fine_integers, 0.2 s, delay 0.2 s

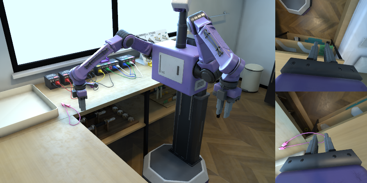R 628 -206 100, -1 0 -100, 24 97 0, 25. L 332 486 275, -1 0 -100, 0 100 0, 24. Base. Camera 1154 914 801, -57 -69 -45, -77 64 0
62801,-20572,9951,-3763,-31135,-13,2474,33227,48620,27550,-36,-31351,46,2374,0,0,0

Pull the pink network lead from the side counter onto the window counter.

62646,-20607,10098,-3766,-31160,-19,2474,32984,48617,27635,-36,-31380,42,2374,5875,3,9
